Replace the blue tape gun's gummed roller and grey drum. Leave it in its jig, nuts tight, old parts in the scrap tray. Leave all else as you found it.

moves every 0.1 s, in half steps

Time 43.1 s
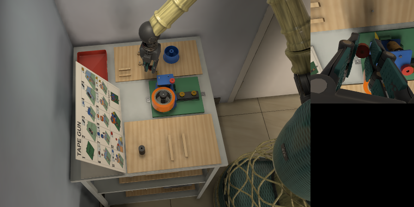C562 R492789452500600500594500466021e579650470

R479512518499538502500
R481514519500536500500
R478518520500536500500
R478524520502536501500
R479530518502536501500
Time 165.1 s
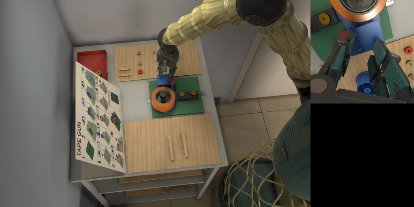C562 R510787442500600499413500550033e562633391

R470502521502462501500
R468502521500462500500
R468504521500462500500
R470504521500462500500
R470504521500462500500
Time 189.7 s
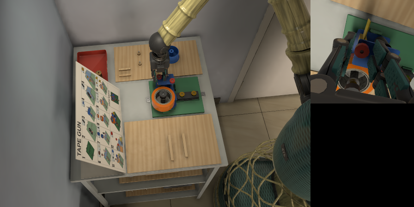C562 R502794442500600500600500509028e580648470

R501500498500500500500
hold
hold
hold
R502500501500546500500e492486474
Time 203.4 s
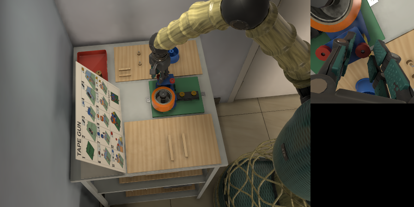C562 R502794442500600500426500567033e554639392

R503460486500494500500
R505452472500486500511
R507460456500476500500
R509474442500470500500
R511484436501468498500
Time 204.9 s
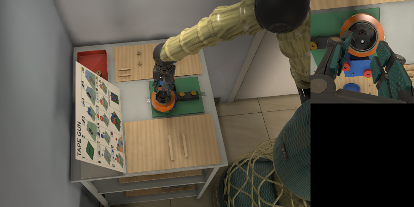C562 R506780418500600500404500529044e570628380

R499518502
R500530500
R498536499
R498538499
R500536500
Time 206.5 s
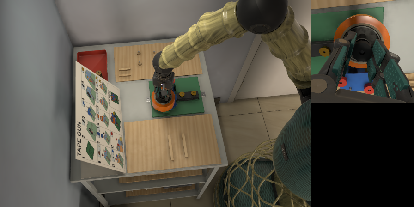C562 R506793419500600500404500529031e561634384

R500498500500456500500
R500498500500414500500e514486572
R499498502499400502500
R500498500499398502500
R500498500500400500500
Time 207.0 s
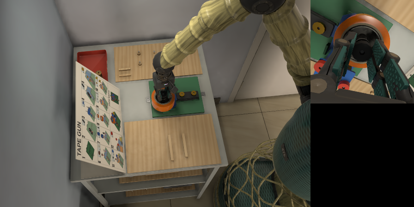C562 R506793418500600500408500461031e564631399

R500498500500400500500
R499498502500400500500
R500498500500400500500
R498498499500400500500
R500498500500400500500
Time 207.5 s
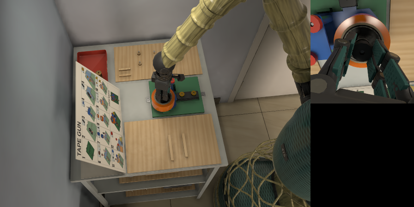C562 R506793419500600500470500405031e567631419

R500498500500400500500
R498498499500400500500
R498498499499402502500e514520585
R500498500499402502500
R500498500499402502500
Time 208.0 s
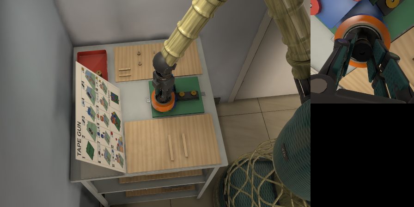C562 R506793419501600500568500426031e571636440

R498498499499400502500
R498498499499400502500
R498498499499406502500e514540583
R500498500499434502500
R500498500499464502513
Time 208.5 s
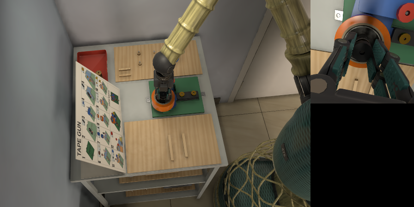C562 R506793419500600500600500502031e574644459

R498498499500484500500
R500498500
hold
R501500498499508502500
R501500496499546502500
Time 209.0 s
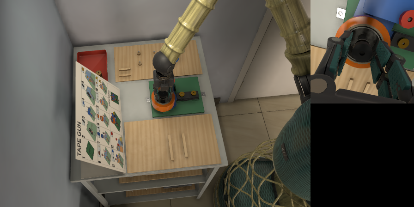C562 R506793419500600500600500507044e574645461

R501500496498586499500
R501498498498606499500
R501498498500608500500e488464418
R500500500501608498500
R500500500501608498500
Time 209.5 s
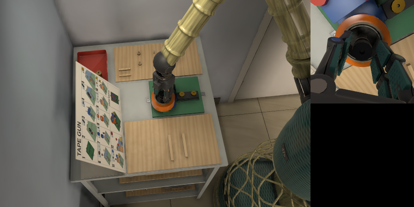C562 R506793419500600500565500424044e571636440

R501500498500606500500
R503500499500606500500
R502498501500606500500
R500498500500606500500
R499500497498606499500
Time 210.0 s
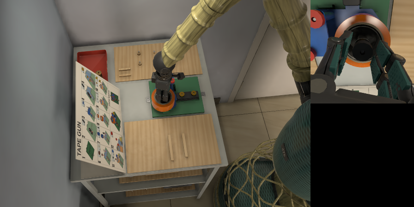C562 R506793419500600500469500405044e567631417

R501500498500608500500
R500500500500606500500
R500500500500606500500
R500498500500606500500
R500498500500606500500e490508429
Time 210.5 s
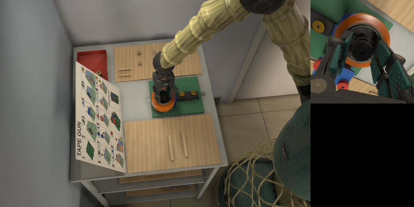C562 R506793419500600500402500478044e563631396

R501500498500606500500
R502500501500606500500
R502500501500606500500
R501500498500600500500
R501500498498570499500
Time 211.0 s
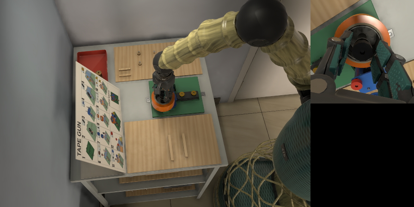C562 R506793419500600500429500571044e560637374

R500500500500536500500
R499500502500514500500
R500500500500504500500
hold
R503500499500500500477
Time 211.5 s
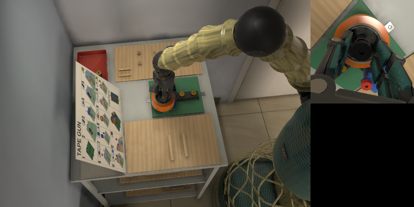C562 R506793419500600500443500582044e559638370

hold
hold
hold
R500500500500492500500
R500500500500454500500
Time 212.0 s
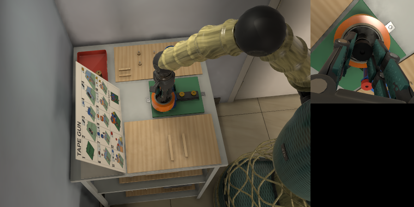C562 R506793419500600500441500581031e559638371

R500498500500412500500
R500498500500394500500
R500498500500394500500
R500498500500392500500
R500498500500394500500
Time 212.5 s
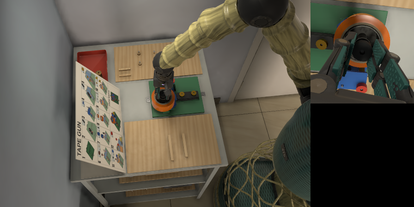C562 R506793419500600501401500511031e563632391

R500498500500392500500
R500498500498392499500
R500498500498394499500
R500498500500392500500e514500585
R500498500500394500500
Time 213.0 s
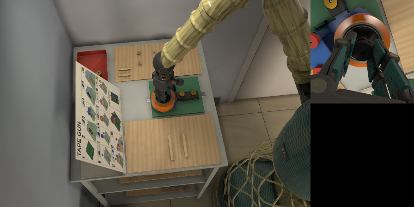C562 R506793419500600500448500415031e566631412

R500498500500394500500
R500498500500394500500
R500498500500394500500
R500498500500392500500
R500498500500392500500
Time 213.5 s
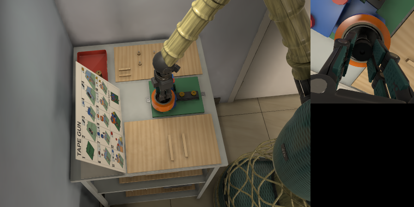C562 R506793419501600500546500411031e570634434

R500498500499394502500e517528592
R500498500499394502500
R500498500499394502500
R500498500499400502500
R500498500499430502500e512534563
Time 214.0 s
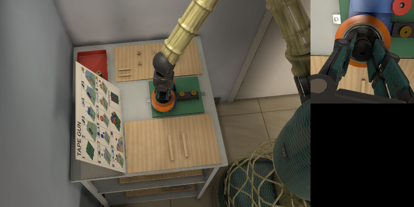C562 R506793418500600500600500492031e573643457

R500498500499464502513
R500498500500486500500
hold
R501500498
hold
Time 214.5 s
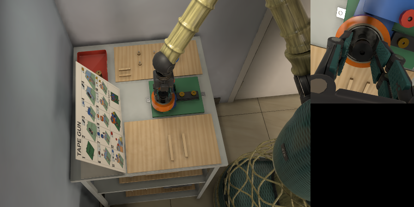C562 R506793419500600500600500509044e574646462

hold
R501500498499546502500
R501500498498590499500
R501498496500606500500
R501498498500608500500
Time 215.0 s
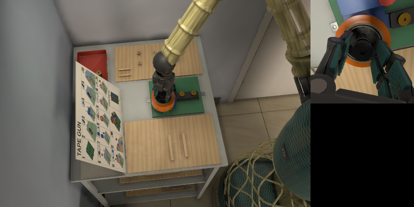C562 R506793418500600500585500447044e572639449

R500500500500606500500
R500500500500606500500
R501500498500606500500e488480424
R501498498498606499500
R500498500498608499500
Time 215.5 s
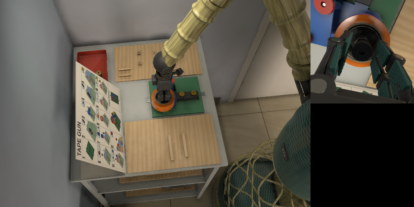C562 R506793419500600500499500400044e569632427

R500500500500608500500
R501500498500606500500
R501498498500606500500
R500498500500606500500
R500500500498604499500
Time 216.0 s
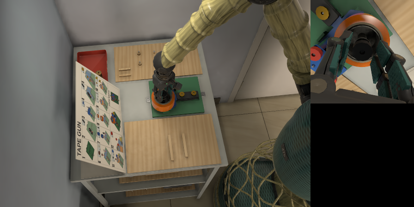C562 R506793419500600500414500449044e565630405

R500500500498606499500
R500500500500606500500
R501500498501606498500
R501500498500608500500
R500500500500606500500
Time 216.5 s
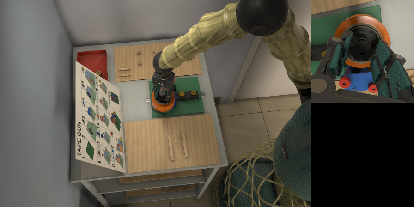C562 R506793419500600500412500547044e561634383

R502500501500600500500
R503500499500572500500
R501500498500536500500
R499498502500514500500
hold
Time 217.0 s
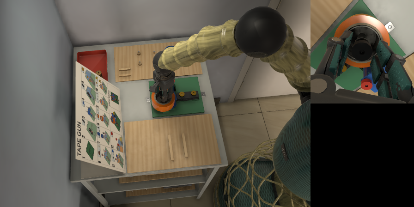C562 R506792419500600500443500582044e559638370

R501500498
R501500498500500500477
hold
hold
R500500500
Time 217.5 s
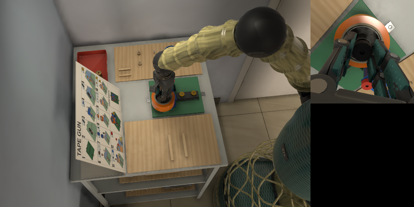C562 R506792419500600500443500582031e559638370

R500500500500492500500
R500500500500454500500e508484545
R500500500500414500500
R500500500500394500500
R500500500500392500500
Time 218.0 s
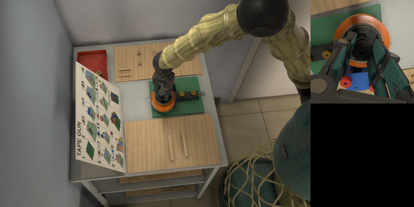C562 R506792419500600501405500530031e561634382

R500500500500392500500
R500500500498392499500
R500500500498392499500
R500500500498394499500
R500500500500394500500
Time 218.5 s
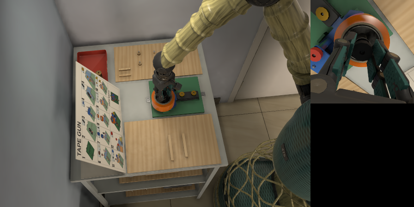C562 R506792419500600500425500434031e565631404

R500500500500392500500
R500500500500394500500
R500500500500394500500e513508587
R500500500500394500500
R500500500500394500500
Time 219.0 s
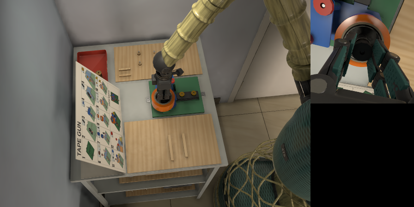C562 R506793419500600500517500402031e569632426

R500500500500392500500
R500500500500394500500
R500500500500394500500
R500500500499392502500
R500500500499392502500
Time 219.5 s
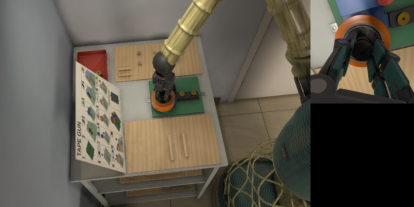C562 R506793419501600500593500464031e572639448

R500500500499400502500e514544589
R500500500499430502500
R500500500497462501513
hold
R500500500499498502500
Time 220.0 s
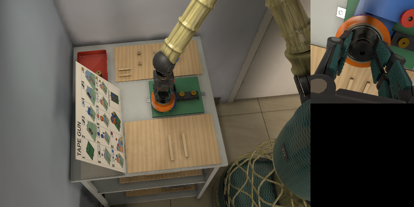C562 R506793419500600500600500509044e575646462

R501498498500500500500
R501498498500508500500
R501500498500546500500
R501500498500586500500
R499498497500604500500
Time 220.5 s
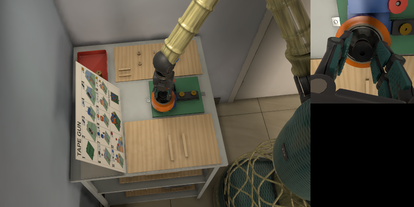C562 R506793419500600500594500466044e573641454

R501498496500606500500
R501498498500608500500e488470418
R500500500498608499500
R500500500498608499500
R500500500500608500500
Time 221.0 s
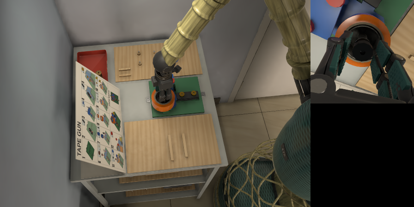C562 R506793419500600500519500402044e570633432

R501498498500606500500
R501498498500606500500
R500500500500608500500
R500500500500606500500
R500498500498606499500
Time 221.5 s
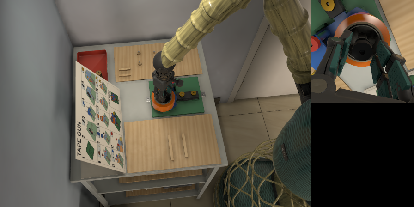C562 R506792419500600500426500433044e566630409

R503498499498608499500
R502500501500608500500
R500502500501608498500
R499500497500606500500e487512426
R501500498500606500500
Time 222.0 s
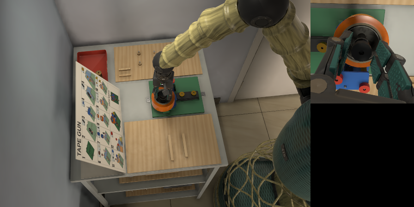C562 R506792419500600500404500529044e562632388

R504500501498606499500
R500500500500600500500
R499500497500572500500
R501500498500536500500
R501498503500514500500
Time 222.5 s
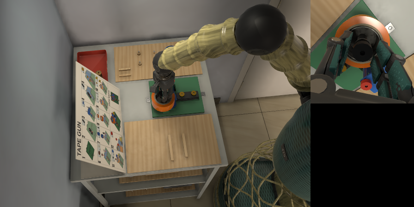C562 R506792419500600500442500582044e560637371

hold
hold
R501500498500498500477
hold
R500500500500500500500
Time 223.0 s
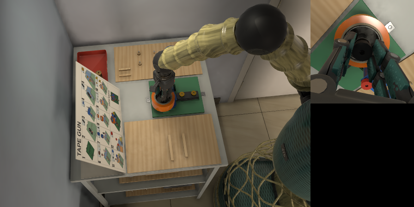C562 R506792419500600500442500582031e560637371

hold
hold
hold
R500500500500454500500
R500500500500408500500
R500500500500392500500
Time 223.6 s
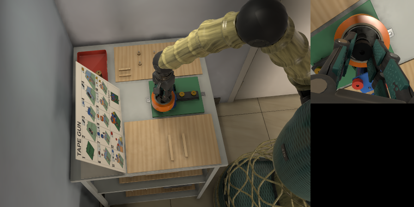C562 R506792419500600500419500558031e561635378

R500500500500392500500
R500500500500392500500
R500500500500392500500
R500500500498394499500
R500500500498394499500
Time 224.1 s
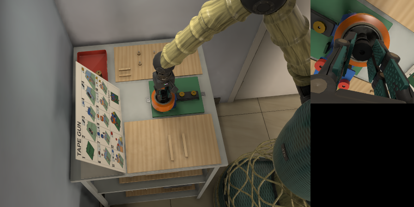C562 R506792419500600501408500460031e564631399

R500500500500392500500
R500500500500394500500e513500587
R500500500500394500500
R500500500500392500500
R500500500500394500500
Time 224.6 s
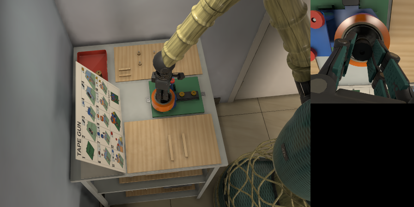C562 R506792419500600500487500401031e568631422

R500500500500396500500
R500500500500392500500
R500500500500392500500
R500500500500394500500
R500500500499394502500e516536590
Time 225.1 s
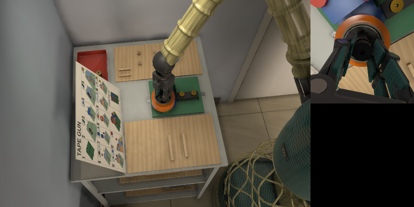C562 R506792419501600500578499437031e572637444

R500500500499394502500
R500500500499400502500
R500500500499430502500e512532559
R500500500499462502513
R500500500499484502500
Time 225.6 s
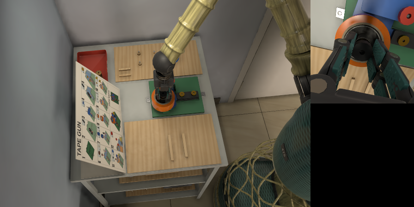C562 R506792419501600500600499508033e575646462

R500500500
hold
R501498498500508500500
R501498498500546500500
R501500498500586500500
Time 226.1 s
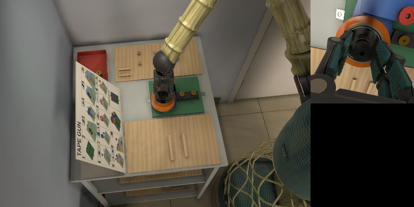C562 R506792419500600500600500495044e575644459

R501500496500606500500e485458419
R499498496500610500500
R500498500500606500500
R499500502498608499500
R501500498498608499500
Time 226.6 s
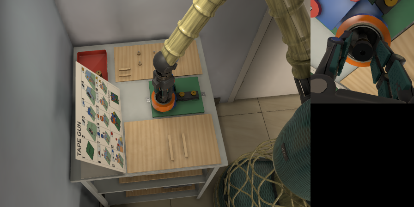C562 R506792419500600500548500412044e571634436

R501498498501606498500
R500498500501606498500
R500500500500606500500
R500500500500608500500
R503498499500606500500
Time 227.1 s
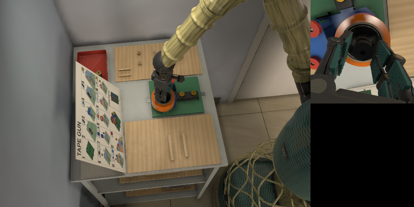C562 R506792419500600500459500409044e567630413

R501498498500606500500e491498432
R501500498500606500500
R500500500500606500500
R500500500500606500500
R501500498498606499500
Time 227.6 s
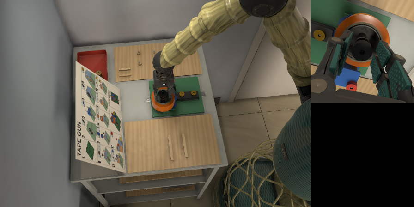C562 R506792419500600500400500498044e563631393

R502500501500606500500
R502500501500608500500
R501500498500600500500
R501500498500570500500
R500500500500538500500
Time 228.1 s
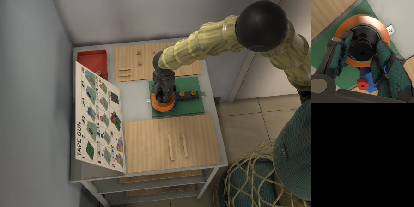C562 R506792418500600500437500578044e560637372

R499498502500516500500
hold
hold
R501500498500498500477
hold
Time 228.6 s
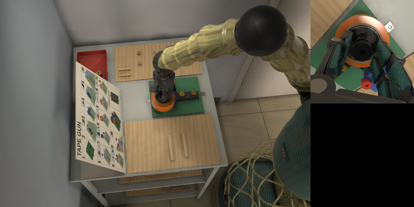C562 R506792418500600500443500582044e560638371

hold
hold
R500500500500492500500
R502500501500454500500
R502500501500414500500
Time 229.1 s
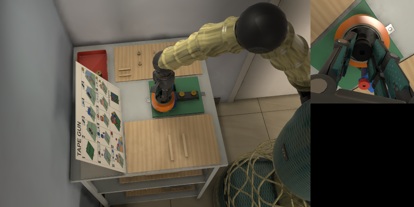C562 R506792418500600500431500572031e560636374

R502500501500396500500
R500500500500394500500
R500500500500392500500
R500500500499392502500e515486592
R500500500500394500500
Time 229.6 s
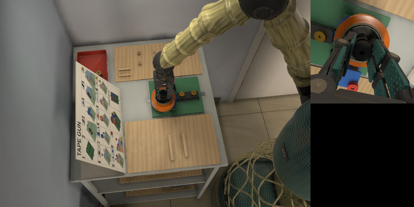C562 R506792418500600500402500480031e564631396

R500500500500392500500
R500500500499394502500
R498500499500394500500
R498500499500392500500
R498500499500392500500e514508589
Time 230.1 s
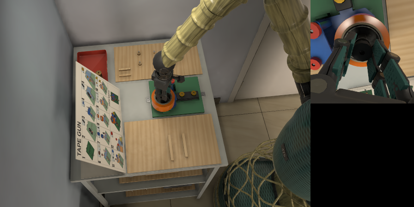C562 R506792419500600500466500406031e567631417

R500500500500392500500
R500500500499392502500
R500500500499394502500
R498500499500394500500
R498500499500392500500
